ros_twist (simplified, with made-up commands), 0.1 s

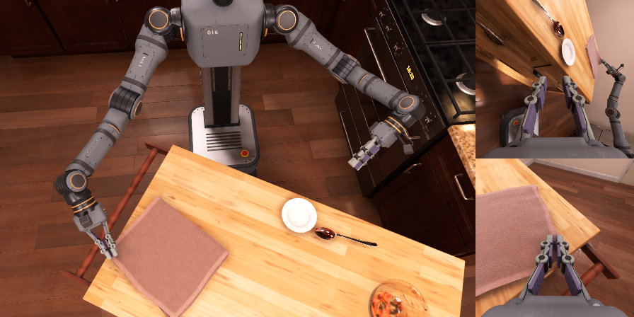R 792 -397 967, 75 34 -56, 41 -91 1, 4. L 599 388 1016, 47 -67 -57, 3 -64 77, 30. Camera 1002 -78 1948, -44 8 -90, 11 99 3

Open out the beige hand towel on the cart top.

right_twist: {linear: {x: 0.000, y: 0.000, z: -0.056}, angular: {x: 0.00, y: 0.00, z: 0.00}}
right_gripper: {position: 0.000}
left_twist: {linear: {x: 0.000, y: 0.000, z: 0.000}, angular: {x: 0.00, y: 0.00, z: 0.00}}
left_gripper: {position: 0.030}
